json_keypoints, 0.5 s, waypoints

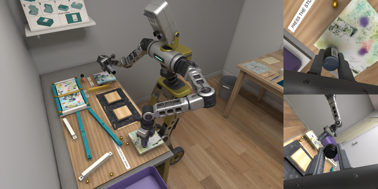R 391 -145 250, 1 100 0, 35 0 94, 27. L 467 362 95, 10 2 -99, -91 -41 -11, 29. Base. Camera 818 880 944, -42 -65 -63, -84 55 -1
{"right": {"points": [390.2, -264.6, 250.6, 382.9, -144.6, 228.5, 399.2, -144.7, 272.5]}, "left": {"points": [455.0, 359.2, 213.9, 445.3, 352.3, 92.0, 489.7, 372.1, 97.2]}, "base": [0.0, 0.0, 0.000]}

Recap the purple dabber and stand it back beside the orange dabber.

{"right": {"points": [390.8, -264.3, 250.4, 388.1, -144.3, 240.8, 395.1, -144.3, 259.5]}, "left": {"points": [454.3, 358.1, 264.1, 456.8, 355.5, 143.7, 476.2, 364.4, 145.8]}}
